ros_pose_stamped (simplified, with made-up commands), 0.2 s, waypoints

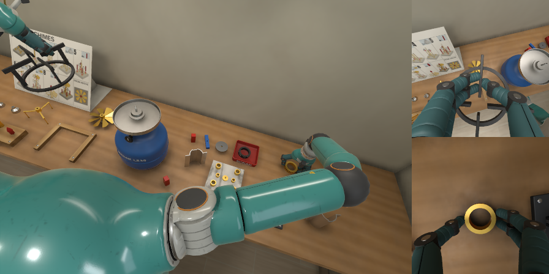R 461 -652 742, 17 -5 -98, -32 -95 0, 55, tips 0 -36 145, 12 36 146, -12 36 147. L 492 257 1129, 41 -22 -89, -49 -87 -1, 0, tips 0 8 145, 12 -7 146, -12 -7 146. Camera -41 -218 1502, 62 -4 -79, 9 -99 11
right_pose: {position: {x: 0.4606, y: -0.6524, z: 0.7416}, orientation: {x: 0.983, y: -0.159, z: 0.091, w: 0.012}}
right_gripper: {position: 0.0551}
right_thumb: {thumb_x: 0.0000, thumb_y: -0.0363, thumb_z: 0.1454}
right_index: {index_x: 0.0115, index_y: 0.0356, index_z: 0.1465}
right_middle: {middle_x: -0.0115, middle_y: 0.0361, middle_z: 0.1467}
left_pose: {position: {x: 0.4925, y: 0.2575, z: 1.1286}, orientation: {x: 0.939, y: -0.248, z: 0.232, w: 0.058}}
left_gripper: {position: 0.0000}
left_thumb: {thumb_x: 0.0000, thumb_y: 0.0084, thumb_z: 0.1447}
left_index: {index_x: 0.0115, index_y: -0.0068, index_z: 0.1459}
left_middle: {middle_x: -0.0115, middle_y: -0.0067, middle_z: 0.1459}

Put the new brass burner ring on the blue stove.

right_pose: {position: {x: 0.4605, y: -0.6527, z: 0.7384}, orientation: {x: 0.983, y: -0.159, z: 0.091, w: 0.013}}
right_gripper: {position: 0.0502}
right_thumb: {thumb_x: 0.0000, thumb_y: -0.0365, thumb_z: 0.1454}
right_index: {index_x: 0.0115, index_y: 0.0326, index_z: 0.1464}
right_middle: {middle_x: -0.0115, middle_y: 0.0300, middle_z: 0.1465}
left_pose: {position: {x: 0.4918, y: 0.2574, z: 1.1299}, orientation: {x: 0.939, y: -0.248, z: 0.230, w: 0.058}}
left_thumb: {thumb_x: 0.0000, thumb_y: -0.0246, thumb_z: 0.1227}
left_index: {index_x: 0.0115, index_y: 0.0212, index_z: 0.1289}
left_middle: {middle_x: -0.0115, middle_y: 0.0254, middle_z: 0.1238}
